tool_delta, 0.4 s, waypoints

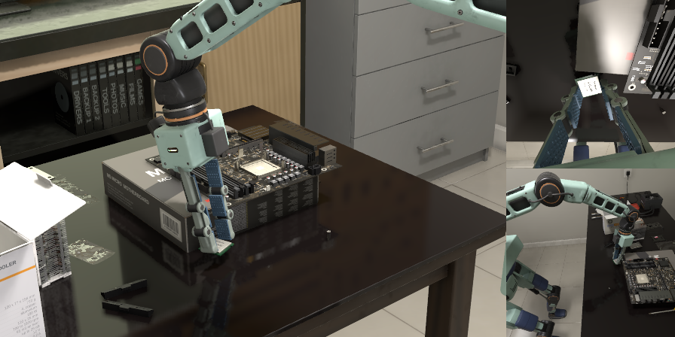R -69 618 1122, 19 98 -10, 52 -1 86, 33. Camera 1416, -1 42 91, 100 2 0

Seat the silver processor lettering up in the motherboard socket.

R478505415508500534496
